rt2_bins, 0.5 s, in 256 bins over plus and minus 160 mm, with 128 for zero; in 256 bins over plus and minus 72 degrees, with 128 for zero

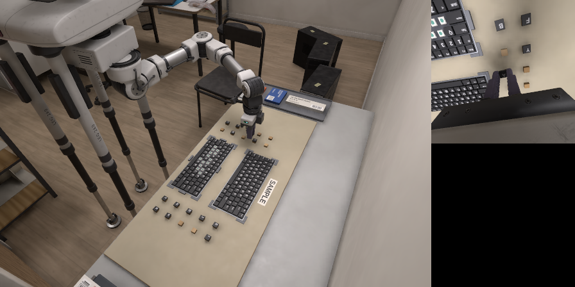R 685 124 58, 1 0 -100, 4 100 0, 17. Base. Camera 921 -640 807, -33 62 -71, 91 42 -5

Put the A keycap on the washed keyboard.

0 57 79 124 128 128 124 220 128 128 128
